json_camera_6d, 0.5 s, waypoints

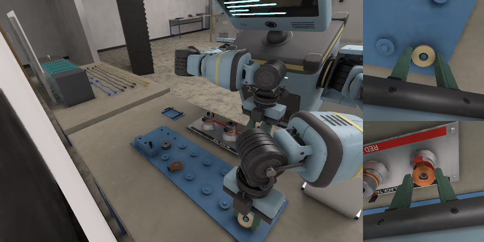R 259 47 607, 7 84 54, 68 35 -64, 37. L 155 232 432, 8 84 54, 68 35 -65, 37. Base. Camera 1347, -7 -84 -54
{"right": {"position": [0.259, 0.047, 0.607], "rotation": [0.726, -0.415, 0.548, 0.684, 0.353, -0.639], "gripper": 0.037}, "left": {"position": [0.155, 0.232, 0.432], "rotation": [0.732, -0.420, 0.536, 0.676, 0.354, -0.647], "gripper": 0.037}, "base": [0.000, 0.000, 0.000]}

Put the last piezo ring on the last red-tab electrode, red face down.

{"right": {"position": [0.261, 0.058, 0.614], "rotation": [0.727, -0.415, 0.547, 0.683, 0.353, -0.639], "gripper": 0.032}, "left": {"position": [0.155, 0.232, 0.432], "rotation": [0.733, -0.420, 0.536, 0.676, 0.354, -0.647], "gripper": 0.031}, "base": [0.000, 0.000, 0.000]}
